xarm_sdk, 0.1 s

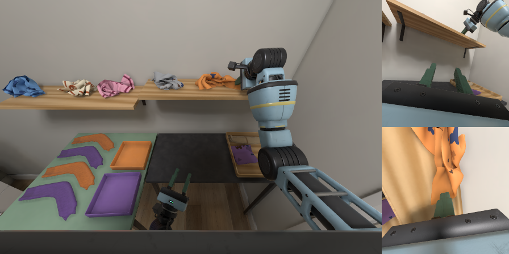R 694 -219 436, 76 8 -64, 64 5 77, 0. L 374 33 178, 86 -35 37, -38 -93 -1, 45. Base. Head 0 42. Camera 109 0 680, 74 0 -67, 0 -100 0
right.set_servo_cartesian([693.9, -219.5, 436.0, 130.0, -0.9, 95.3])
right.set_gripper_position(0)
left.set_servo_cartesian([373.6, 33.2, 178.2, -2.0, -68.3, 159.7])
left.set_gripper_position(346)
base.move(0.0, 0.0, 0.0)
head.move(0.0, 42.0)

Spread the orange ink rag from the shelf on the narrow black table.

right.set_servo_cartesian([693.9, -219.5, 433.5, 130.0, -0.9, 95.3])
right.set_gripper_position(34)
base.move(0.0, -0.2, 0.0)
